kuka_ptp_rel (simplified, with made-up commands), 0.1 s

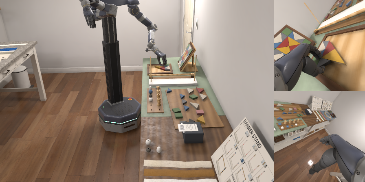R joints -8 107 63 75 -64 -101 -55, 545 -404 537, 3 0 -100, 100 -9 3, 96, tips 15 -12 123, 21 106 124, 4 106 125, -13 107 122, -28 104 102. L joints 79 43 -119 87 -19 -43 82, 507 289 39, 26 7 -96, -93 -25 -27, 31, tips 15 -24 124, 24 -70 126, 6 -70 125, -10 -39 63, -21 -38 57. Torso joints 758. Base. Camera 2574 -1067 1009, -79 40 -46, 47 88 -4

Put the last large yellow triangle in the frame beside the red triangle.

L: PTP_REL {A1 -0.01, A2 0.19, A3 0.05, A4 0.28, A5 0.29, A6 -0.16, A7 -0.17}
L: GRIP(31.0)
